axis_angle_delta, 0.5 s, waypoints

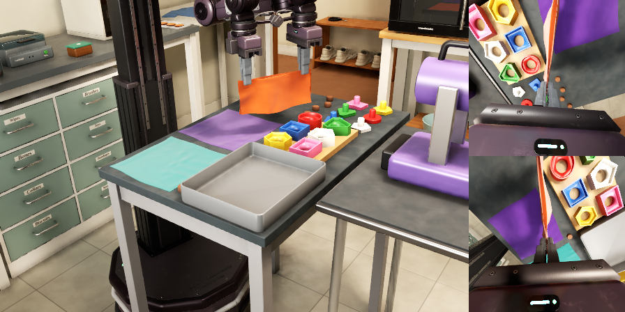R 323 90 166, 1 1 -100, 97 -24 1, 3. L 364 260 166, 1 0 -100, -97 23 -1, 3. Base. Camera 1307 -673 570, -72 52 -45, 60 80 -5

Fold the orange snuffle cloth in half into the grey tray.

right position: 5.5 -4.0 0.1; rotation: 0.01 -0.28 0.96 4.9; gripper: 0.1
left position: 4.1 -3.8 0.1; rotation: 0.02 -0.27 0.96 4.9; gripper: 0.1
base: 0.0 0.0 0.0
